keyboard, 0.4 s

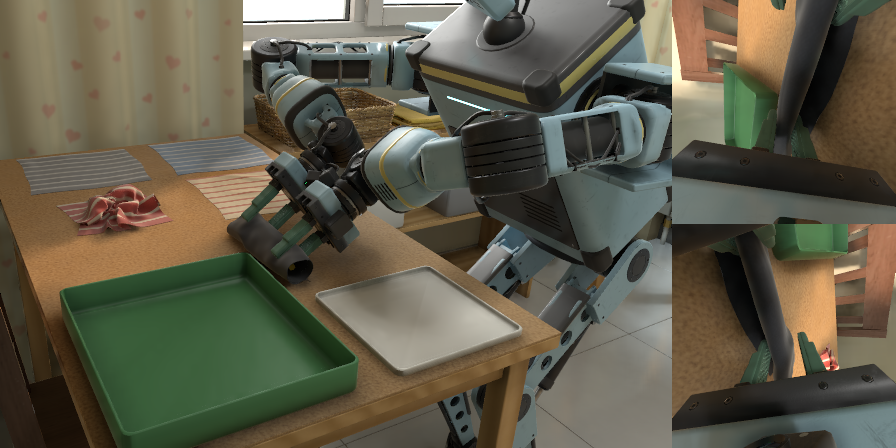R -114 466 1064, -67 61 -42, -52 -79 -31, 38. L -59 476 960, -70 56 -44, 49 83 29, 20. Base. Camera 506, 2 40 92, 100 -5 0

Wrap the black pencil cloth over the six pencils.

R> d9 r12 w5 i3 l5 z5 L> x2
